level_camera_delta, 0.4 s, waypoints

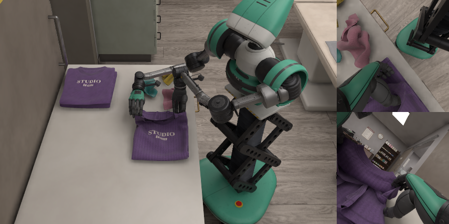R -133 1286 1403, 0 76 -65, -1 -65 -76, 66, tips 15 6 125, 21 87 125, 4 87 125, -13 87 122, -28 90 109. L 84 1277 1405, 1 65 -76, 0 -76 -65, 64, tips 15 -7 124, 21 -86 125, 4 -86 125, -13 -87 122, -27 -90 109. Base. Camera 2139, 1 67 74, 100 -1 0

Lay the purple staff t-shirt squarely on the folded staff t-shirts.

R497444601547501500501t500500500i500500500m500500500r500500500l500500500 L499445596550500501501t500500500i500499500m500500500r500500500l500500500 B500500500
